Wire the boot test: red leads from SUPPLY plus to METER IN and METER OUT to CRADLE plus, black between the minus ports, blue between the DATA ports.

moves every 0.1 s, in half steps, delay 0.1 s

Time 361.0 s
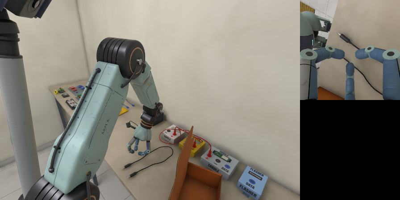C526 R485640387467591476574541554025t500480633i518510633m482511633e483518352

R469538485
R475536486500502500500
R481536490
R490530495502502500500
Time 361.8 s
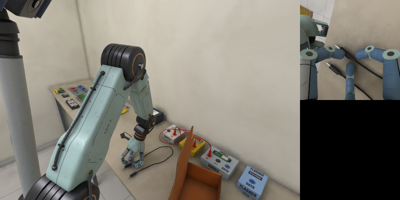C526 R477653384467592477575540552025t500480633i518510633m482511633e483522357

hold
hold
R500504498498500500500
R500508496
R500510496
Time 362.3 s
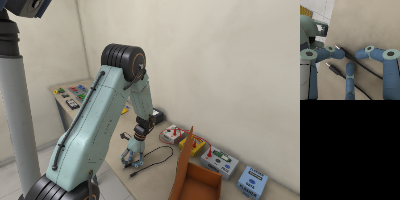C526 R477654383467591477575540552025t500480633i518510633m482511633e483522357

R502508494
R503508494
R500500502
R498498504i500501500
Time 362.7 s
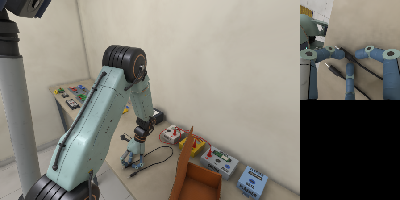C526 R477655382467591477575541552024t500480632i518509633m483510632e484523358

hold
hold
hold
hold
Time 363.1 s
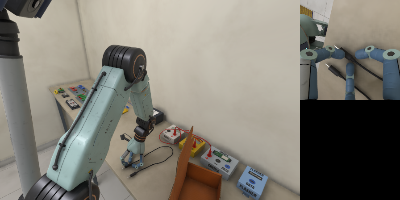C526 R477655383467591477575541552025t500480633i518510633m482510632e484523358

R500502500500500502500t500501499i498499499m501499499
Rt500503498i496498498m504497498
R500504500t500505497i493496496m506496496
R498506500t500503499i496498498m504498498
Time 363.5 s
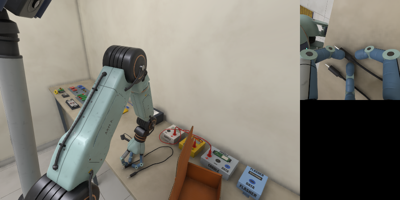C526 R477655383466591477575541552022t500480632i516509632m483510632e484523358

Rt500504499i496498498m504498498
R500506500i497498499m503498499
hold
R500506500t500503501i498499499m503498499
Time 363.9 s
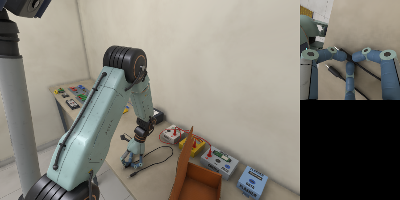C526 R477656383466591477575541552013t500484629i511506629m488507629e484524358

Rm503498499
Ri498499500
Rt500501502i498499499m504498498
hold
Rt500501502i497499499
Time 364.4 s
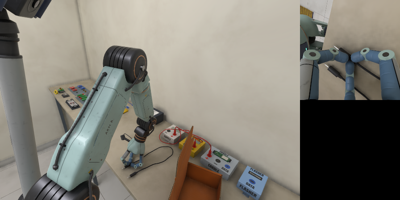C526 R477656383466591477575541552008t500488627i510505629m489506630e484524358

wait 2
R498504498i497498498m504498498
R498500498t500500503i496498498m505498498
R500498500t500501502i496498497
R500496500i495498497m506497497
R500496500t500502501
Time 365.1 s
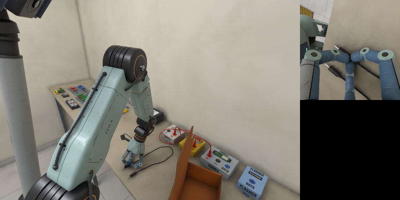C526 R477655383466591477575541552007t500490628i510505630m489506631e484523358

R500494500t500500502i497499499m504498498
R500492500
R500490500
R500490500
